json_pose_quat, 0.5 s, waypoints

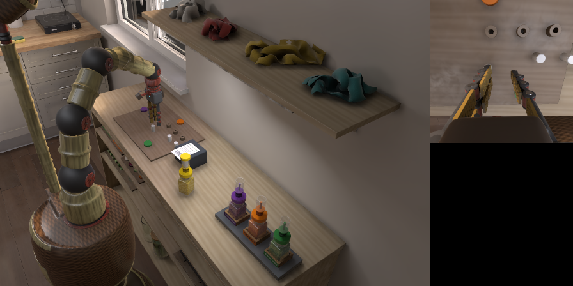R 543 314 96, 0 -1 -100, -1 -100 1, 37. Base. Camera -174 -1080 1112, 50 63 -60, 79 -61 2
{"arm": {"position": [0.543, 0.314, 0.096], "rotation": [0.003, 1.000, -0.003, -0.002], "gripper": 0.037}, "base": [0.000, 0.000, 0.000]}

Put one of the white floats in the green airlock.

{"arm": {"position": [0.545, 0.349, 0.085], "rotation": [-0.001, 1.000, -0.003, 0.000]}}
